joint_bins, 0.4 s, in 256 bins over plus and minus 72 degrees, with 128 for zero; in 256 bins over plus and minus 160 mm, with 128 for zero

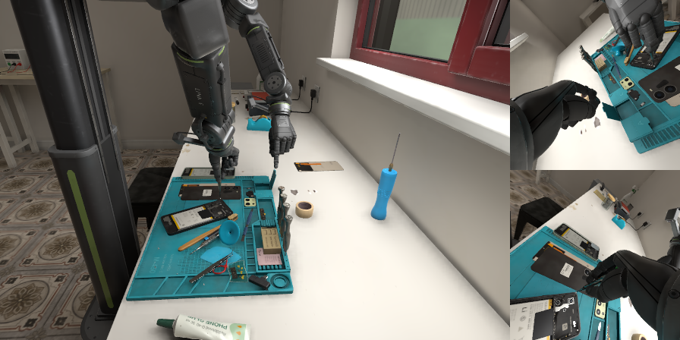R joints 58 47 -131 99 151 4 -105, 279 -158 833, -4 1 -100, 19 98 0, 3, tips 12 31 104, 20 47 106, 5 48 105, -8 34 52, -18 34 47. L joints 61 4 -122 58 123 -17 -55, 435 -71 845, -6 0 -100, -13 99 1, 0, tips 28 -65 79, 24 -89 104, 5 -33 54, -8 -32 49, -18 -31 46. Torso joints 927. Base. Camera 324 -808 1180, 6 89 -45, 100 -6 2

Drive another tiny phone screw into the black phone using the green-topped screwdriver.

124 116 145 111 71 69 125 0 128 128 128 128 128 128 128 128 128 128 128 128 128 128 128 128 128 128 128 128 128 128 0 128 128 128 128 128 128 128 128 128 128 128 128 128 128 128 128 128 128 128
